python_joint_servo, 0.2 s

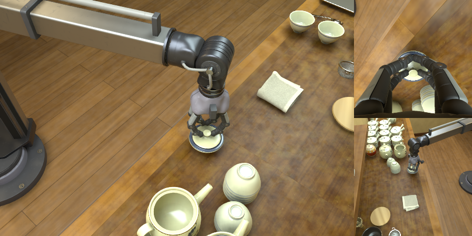R joints -66 300 300 0 -90 -24, 489 988 56, 0 0 -100, 0 100 0, 0, tips 18 -6 147, 18 6 147, -18 17 146, -18 -17 146. Torso joints 833. Camera 1017 854 791, -61 6 -79, 9 100 1
arm.servo_j([-1.153, 0.300, 0.300, 0.000, -1.571, -0.418])
arm.gripper.move(0.000)
arm.move_thumb(0.018, -0.006, 0.147)
arm.move_index(0.018, 0.006, 0.147)
arm.move_middle(-0.018, 0.017, 0.146)
arm.move_ring(-0.018, -0.017, 0.146)
torso.move(0.833)

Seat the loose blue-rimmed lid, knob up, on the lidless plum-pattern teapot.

arm.move_thumb(0.018, -0.002, 0.145)
arm.move_index(0.018, 0.000, 0.145)
arm.move_middle(-0.018, 0.013, 0.145)
arm.move_ring(-0.018, -0.013, 0.145)
torso.move(0.861)
